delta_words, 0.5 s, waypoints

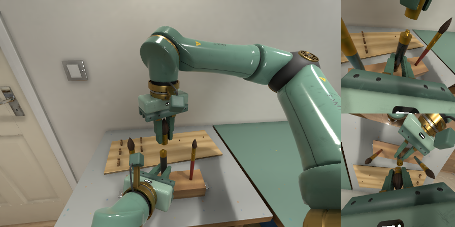R -17 227 308, -1 100 2, -86 0 -52, 20. L -21 340 296, 31 36 88, 94 0 -33, 19. Base. Head -38 27. Camera 1257, 0 46 89, 100 0 0

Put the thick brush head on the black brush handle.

R left 4 down 11 near 10 ccw 6 close 20 L right 0 tipaway 0 close 19 B500500500 E500500
